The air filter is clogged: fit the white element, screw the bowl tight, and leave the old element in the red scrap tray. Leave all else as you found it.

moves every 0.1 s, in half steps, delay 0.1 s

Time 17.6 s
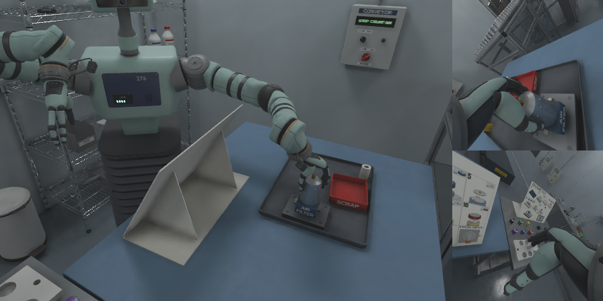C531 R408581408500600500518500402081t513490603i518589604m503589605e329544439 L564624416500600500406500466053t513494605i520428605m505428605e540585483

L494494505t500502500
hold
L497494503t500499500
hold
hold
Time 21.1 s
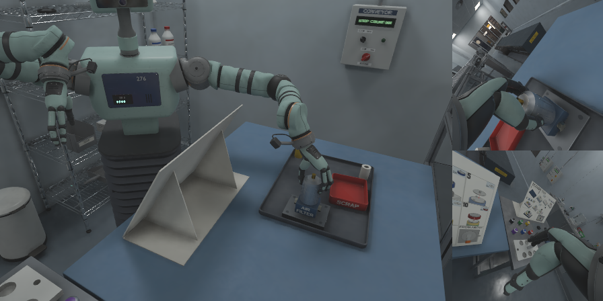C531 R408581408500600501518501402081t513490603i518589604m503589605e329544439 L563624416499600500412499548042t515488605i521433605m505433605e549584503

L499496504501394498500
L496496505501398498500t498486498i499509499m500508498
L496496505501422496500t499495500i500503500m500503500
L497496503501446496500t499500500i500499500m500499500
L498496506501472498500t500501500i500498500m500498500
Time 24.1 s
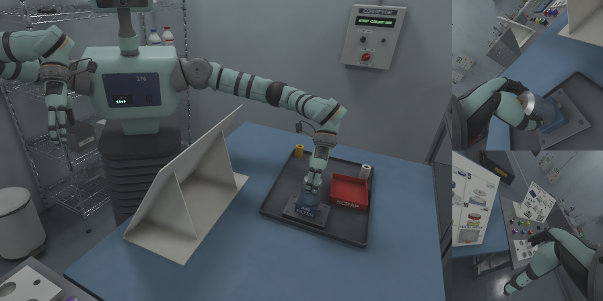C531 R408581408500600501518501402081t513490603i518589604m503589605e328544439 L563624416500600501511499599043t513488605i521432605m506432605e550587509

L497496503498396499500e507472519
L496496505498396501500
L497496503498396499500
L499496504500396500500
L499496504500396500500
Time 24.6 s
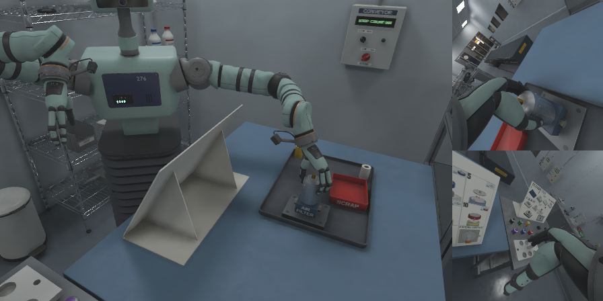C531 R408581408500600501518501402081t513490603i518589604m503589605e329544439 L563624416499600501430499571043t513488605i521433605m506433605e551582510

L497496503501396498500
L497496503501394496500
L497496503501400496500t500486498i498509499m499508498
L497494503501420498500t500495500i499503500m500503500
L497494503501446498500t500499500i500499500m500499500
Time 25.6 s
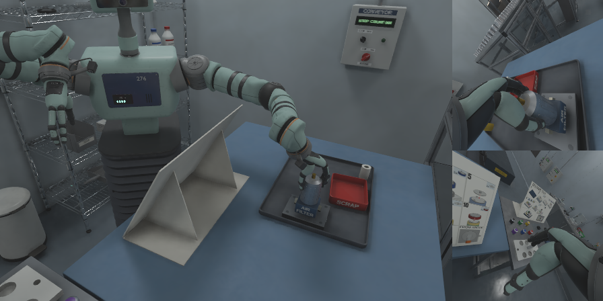C531 R408581408500600500518500402081t513490603i518589604m503589605e329544439 L563624417500600500406500466051t514493605i521429605m506429605e541583484

hold
L498496501498502499500t499502500
L497496503498518499500
L497496503500540500500t499500500
L499498504500568500500
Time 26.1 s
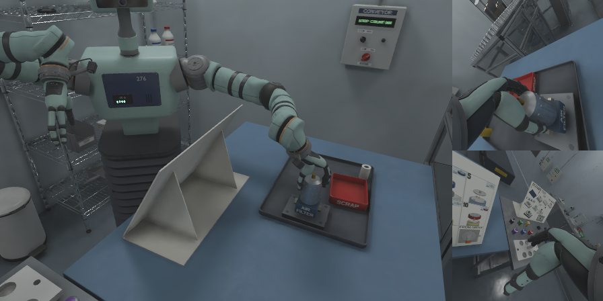C531 R408581408500600501518501402081t513490603i518589604m503589605e329544439 L563624416500600500402500481059t513497605i520425605m506425605e543584488

L499498504500592500500
L499496504500602500500
L499494502500604500500
L498496501498604501500
L498496501498604501500
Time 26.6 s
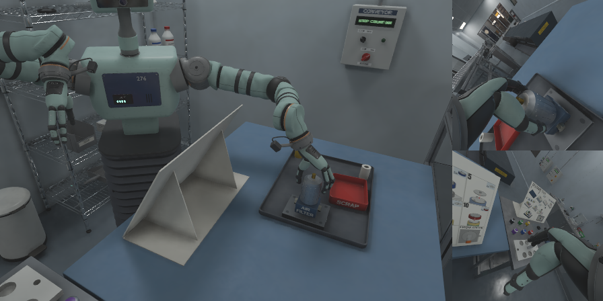C531 R408581408500600500518500402081t513490603i518589604m503589605e329544439 L563624417500600501427500568059t513497605i520425605m506425605e550583507

L498494501499604502500
L499496502499604502500
L501496502498602501500
L500496500498602501500
L498496501499602502500
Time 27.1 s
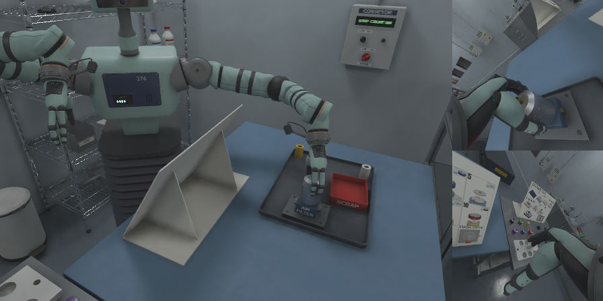C531 R408581408500600500518500402081t513490603i518589604m503589605e329544439 L564624417501600501517499599059t513496605i520425605m506425605e550587509

L496496501499600502500t500499500i500504500m500503500
L496496501500580500500t500493500i500509500m500508500
L494496500500554500500t500490500i500513500m500512500
L495494503501526498500t500490500i500505500m500510500
L498494506501504498500t500502500i499500500m499500500
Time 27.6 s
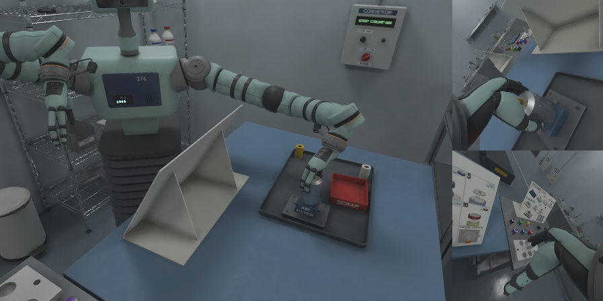C531 R408581408500600501518501402081t513490603i518589604m503589605e329544439 L563624416499600499571501570045t513491605i521433605m506433606e544589493

L498496506501482498500t500495500i499503500m500502499
L498496506502460501500t501487498i499507499m500506498
L501496504502430501500t501482497i499510499m500509498
L501496502500406500500
L499496504498398499500t501482497i499513498m499513497
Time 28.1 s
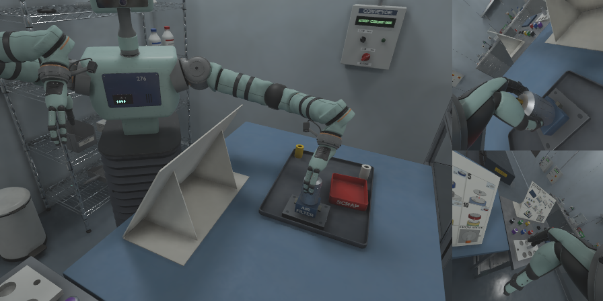C531 R408581408500600501518501402081t513490603i518589604m503589605e328544439 L563624416500600501530499595043t513488605i520432605m506432605e549588506

L499496504498396499500
L497496503500396500500
L497496503500396500500
L499496504498396499500
L498496506498394499500
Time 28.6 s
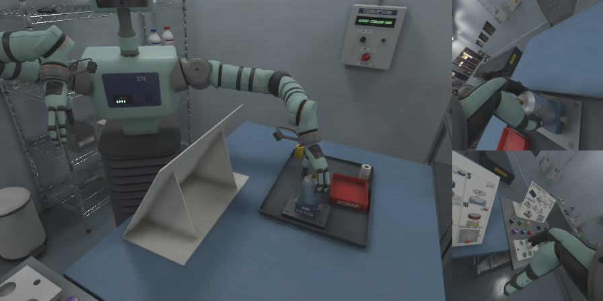C531 R408581408500600501518501402081t513490603i518589604m503589605e329544439 L563624416499600501446499584043t513488605i521433605m505433605e551581511

L499496504499394498500
L499496504501396498500
L499496504501396498500
L497496503501400498500t499486498i499509499m500508498
L497494503501422498500t499495500i500503500m500502500
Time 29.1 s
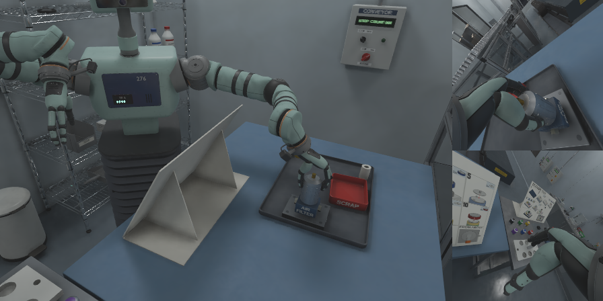C531 R408581408500600501518501402081t513490603i518589604m503589605e329544439 L563624416499600500400499491043t514490605i521434605m505434605e544583490

L497494503501446498500t499500500i500499500m500499500
L497496503501472498500t500501500i500498500m500498500
L497496503501496498500i500497500m500498500
L497496503501518498500t501501500i500497500m500497500
L499496504500540500500t500505500i500495500m500495500
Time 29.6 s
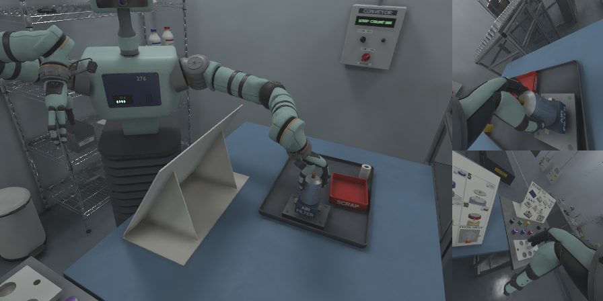C531 R408581408500600500518500402081t513490603i518589604m503589605e329544439 L563624417500600500404500472048t514492605i521430605m505431605e542583485

L499498502499568502500i499494500m500494500
L499498502500592500500i499496500
L499496504498602499500
L497494503498604501500t499501500
L498494501499604502500t499500500
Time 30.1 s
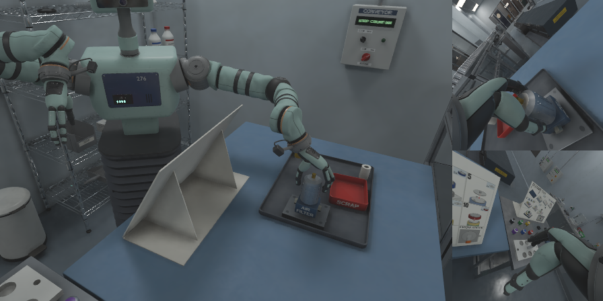C531 R408581408500600501518500402081t513490603i518589604m503589605e329544439 L563624417500600501415500552059t513497605i520425605m505425605e549583504

L499494502500604500500
L499496502498604501500
L499496502498604501500
L500494500498602501500
L500494500498602501500
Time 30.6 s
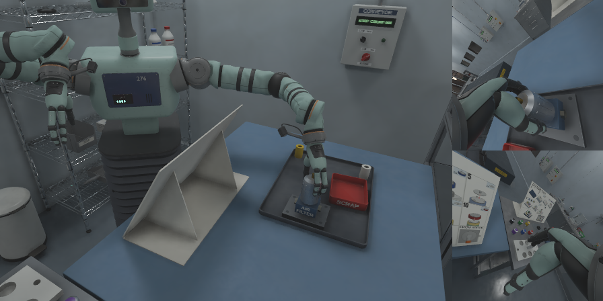C531 R408581408500600500518500402081t513490603i518589604m503589605e329544439 L564624417501600501497499600058t513497605i520425605m505425605e551584511

L498496501499604502500
L496498501499600502500t500499500i500503500m500503500
L496496499498578501500t500493500i500509500m500508500
L496496501500554500500t500489500i500513500m500512500
L494494505501528498500t500490500i500505500m500510500
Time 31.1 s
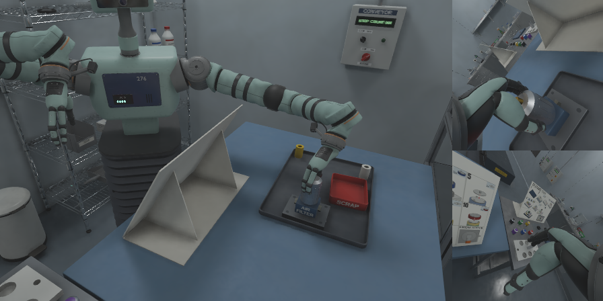C531 R408581408500600501518501402081t513490603i518589604m503589605e329544439 L564624416499600499570501572047t513491605i520432605m505431605e545588493

L496494505501504498500t500501500i499500500m501500500
L498496506502480499500t501494500i499502500m500502499
L498496506502460499500t501486498i499507499m500506498
L501496504501432498500t501483498i499510499m500509498
L501496502500406500500m500510498
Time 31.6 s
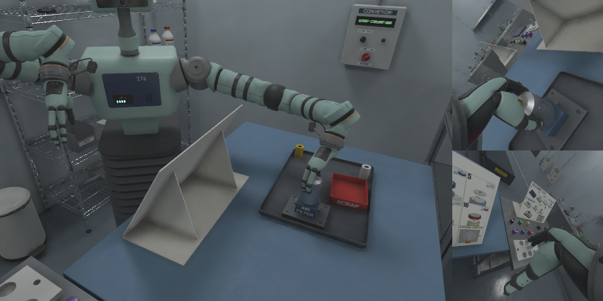C531 R408581408500600500518500402081t513490603i518589604m503589605e328544439 L563624416500600501556499583044t513488605i520432605m505431605e546589497

L499496504498396499500t501483497i499513498m500514497
L499496504498396499500m499513497
L499496504498398499500
L499496504498396499500
L499496504498396499500
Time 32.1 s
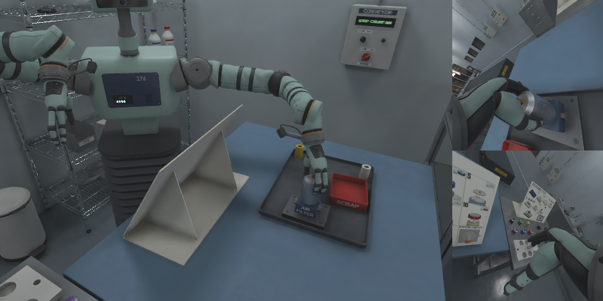C531 R408581408500600501518501402081t513490603i518589604m503589605e329544439 L563624416500600501454499589043t513488605i521433605m505432605e551580511

L499496504498394499500
L499496504498394499500
L499496504501396498500
L499496504501396498500t499482497
L497496503501400498500t498486498i498509499m500508499
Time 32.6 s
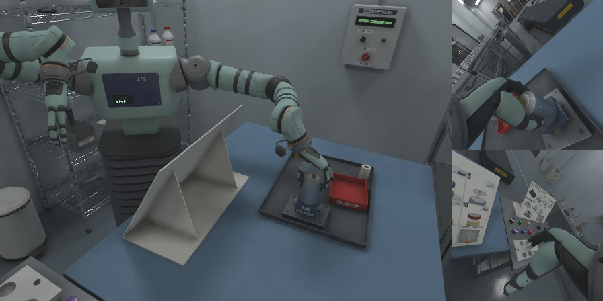C531 R408581408500600501518501402081t513490603i518589604m503589605e329544439 L564624416499600500400499510042t514489605i521434605m505434605e546583495

L497494503501420498500t499495500i499502500m500502500
L497494503501446498500t501500500i500499500m500499500
L498494506501472498500t501501500i500498500m500498500
Lt501501500i500498500m500498500
Lt500501500i500497500m500497500
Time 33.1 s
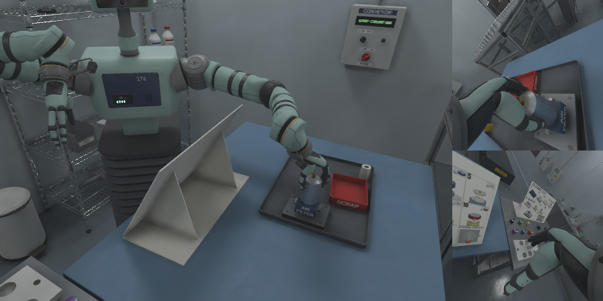C531 R408581408500600500518500402081t513490603i518589604m503589605e329544439 L563623417500600500406500466047t515492605i521432605m505432605e541582484

L498496501t499504500i500494500m500494500
Lt499506500i500494500m500494500
Lt499504500i499496500
hold
L498496501500510500500t499500500
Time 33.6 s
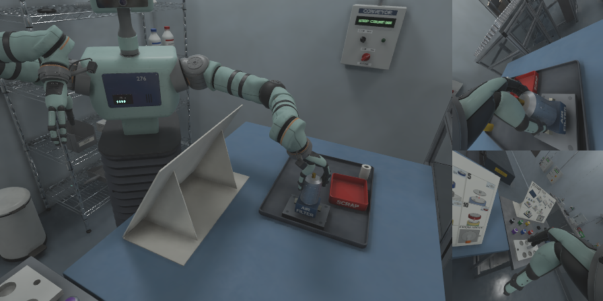C531 R408581408500600501518501402081t513490603i518589604m503589605e329544439 L563623417500600500406500466059t514497605i521425605m505425605e541582484

L498496501500528500500
L497498503500554500500
L499498504498582499500
L499496504498598499500
L499494504500602500500
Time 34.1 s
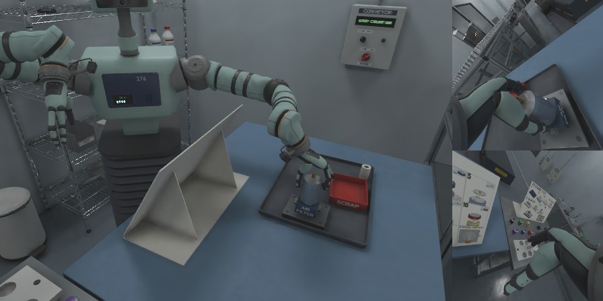C531 R408581408500600501518501402081t513490603i518589604m503589605e329544439 L563624416500600500403500525059t513497605i520425605m505425605e547583498

L499496504499604502500
L498496501499604502500
L498496501498604501500
L499496502498604501500
L499494502498602501500
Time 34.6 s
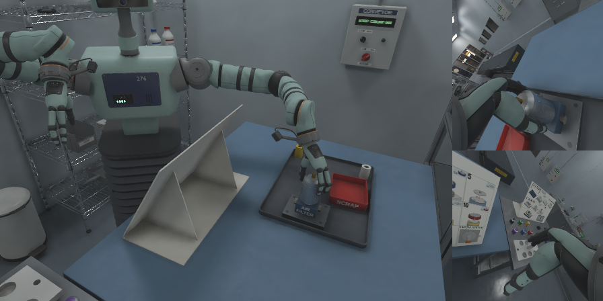C531 R408581408500600501518501402081t513490603i518589604m503589605e329544439 L563624417501600501469499595059t513497605i520425605m505425605e551581512

L500494500499602502500
L500496500499604502500
L498498501499604502500
L496496501498590501500t500497500i500506500m501506500
L494494500498566499500t500491500i500511500m501511500
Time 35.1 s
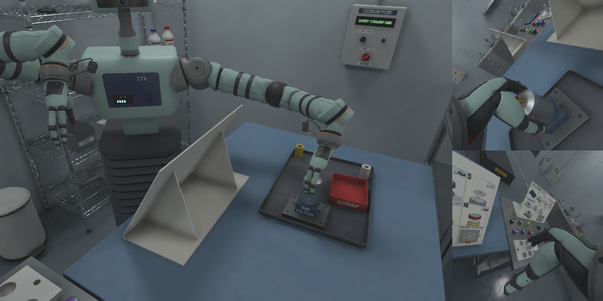C531 R408581408500600500518500402081t513490603i518589604m503589605e329544439 L564624416500600499559501581057t513496605i520426605m505426605e547588498

L495496503501540498500t500490500i500512500m500512500
L497496503502516499500t500491500i500499500m500505500
L498496506502492499500t500500499i500501500
L498496506502470501500t500493499i499505499m500505498
L498496506500446500500t501486498i499510499m500509497
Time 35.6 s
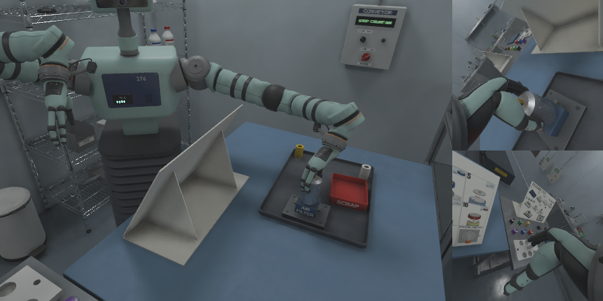C531 R408581408500600501518501402081t513490603i518589604m503589605e328544439 L563623416500600500565500576045t512490604i520432605m506432606e546588495

L501496504500418500500t502483498i499510499m500511497
L501496504500400500500
L498496506500396500500i499510499
L496496505498396499500
L497496503498396499500
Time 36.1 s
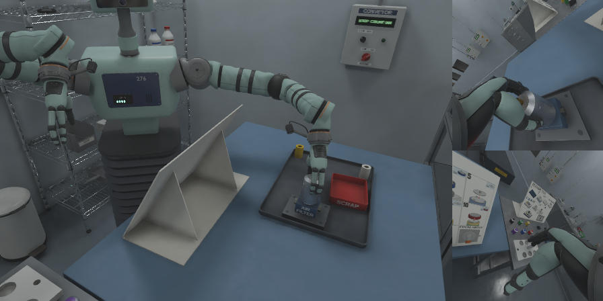C531 R408581408500600501518501402081t513490603i518589604m503589605e329544439 L563623416500600501481499598043t513488605i521432605m506432605e551581512

L497496503498396499500
L497496503498396499500
L497496503498396499500
L497496503500396500500
L497496503501396498500
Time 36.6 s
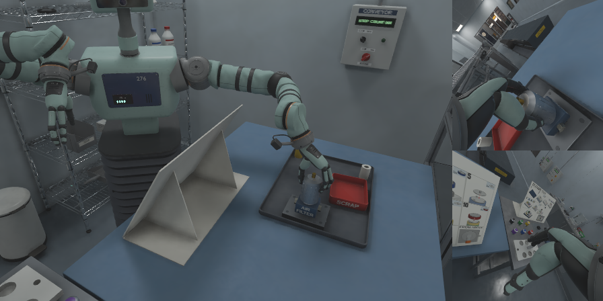C531 R408581408500600501518501402081t513490603i518589604m503589605e329544439 L563623416499600500412499548043t514488605i521432605m506433605e550580505

L497496503501396498500
L498496501501408498500t500492499i499505499m499505499
L498496501501432496500t500499500i500499500m500499500
L497496503501460496500t500501500i500498500
L499496504501484498500i500498500m500498500
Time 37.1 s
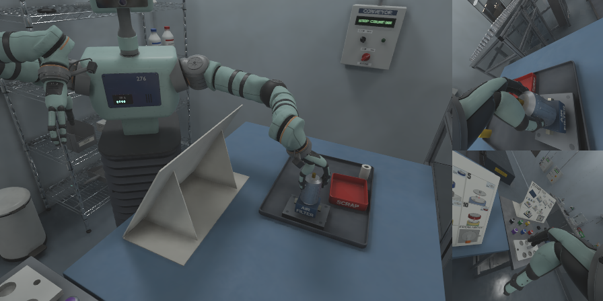C531 R408581408500600500518501402081t513490603i518589604m503589605e329544439 L563623417500600500405500468046t514491605i521432605m506432605e541581485

L499496502500506500500t500501500i500498500m500498500
L499496502500528500500t501502500i500497500m500497500
L497496503500554500500t500506500i500494500m500494500
L497498503500582500500
L499496504500598500500t499503500
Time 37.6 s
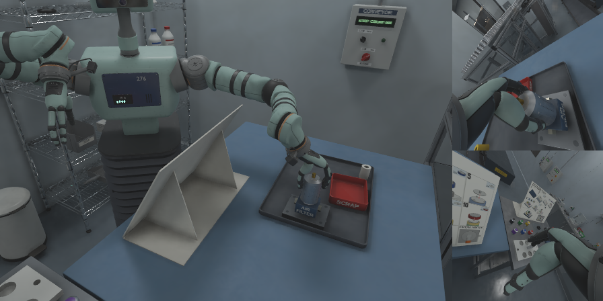C531 R408581408500600501518501402081t513490603i518589604m503589605e329544439 L563624416500600500400500506057t514496605i521426605m506427605e546582493

L499494504498602499500
L498496501498604501500
L498496501499604502500i499500500
L499494502499604502500
L499494502498604501500
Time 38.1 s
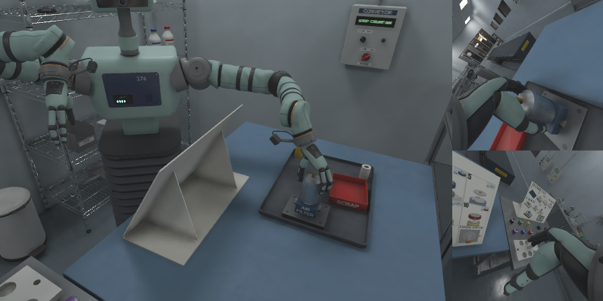C531 R408581408500600500518500402081t513490603i518589604m503589605e329544439 L563624417500600502450499587059t513497605i520425605m506425605e551580511

L500496500498602501500
L500496500498602501500
L499496502499604502500
L498496501499604502500
L496496501498590499500t500496500i500506500m499506500
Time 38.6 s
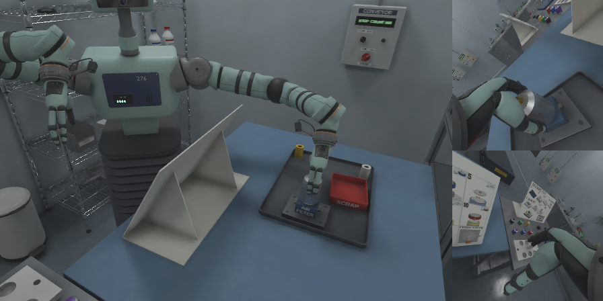C531 R408581408500600500518500402081t513490603i518589604m503589605e329544439 L564623417500600500545500589059t513497605i520425605m506425605e548587503

L494496500498566499500t500490500i500512500m499511500
L495494503500540500500t500489500i500512500m500512500
L497494503502516499500t500490500i501500500m500499500
L499496504502492499500t500498500i500501500m500501499
L498496506501472498500t500491499i499505499m500505498
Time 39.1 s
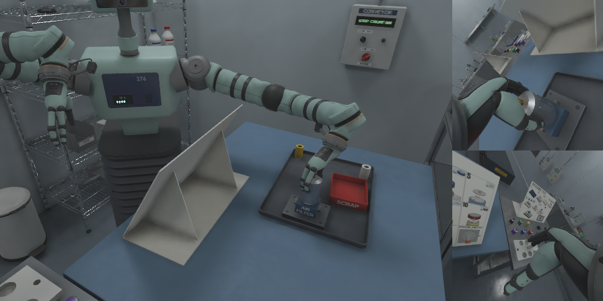C531 R408581408500600501518501402081t513490603i518589604m503589605e329544439 L564623416500600500570500572046t513489605i520431605m505431605e545587493

L497496503500446500500t501485498i499510499m500511498
L499496504500418500500
L499496504500402500500t502482497i499513499m500513498
L499496504500396500500
L499496504498396499500
